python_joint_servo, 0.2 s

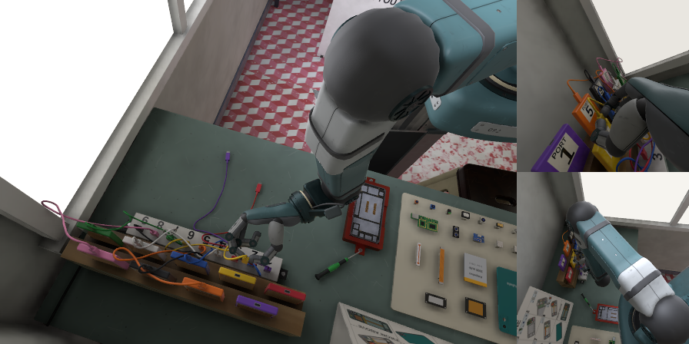R joints 62 77 123 -96 77, 318 -408 987, 87 -38 -33, -39 -92 3, 1, tips 17 35 106, 19 57 108, 7 45 63. Torso joints 863. Base. Camera 437 -427 1599, -45 7 -89, 1 100 7
arm.servo_j([1.082, 1.351, 2.139, -1.674, 1.339])
arm.gripper.move(0.001)
arm.move_thumb(0.017, 0.035, 0.106)
arm.move_index(0.019, 0.057, 0.108)
arm.move_middle(0.007, 0.045, 0.063)
torso.move(0.863)
base.move(0.000, 0.000, 0.000)

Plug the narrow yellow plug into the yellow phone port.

arm.servo_j([1.061, 1.329, 2.097, -1.580, 1.307])
arm.gripper.move(0.000)
arm.move_thumb(0.019, 0.045, 0.100)
arm.move_index(0.021, 0.045, 0.101)
arm.move_middle(0.007, 0.044, 0.064)
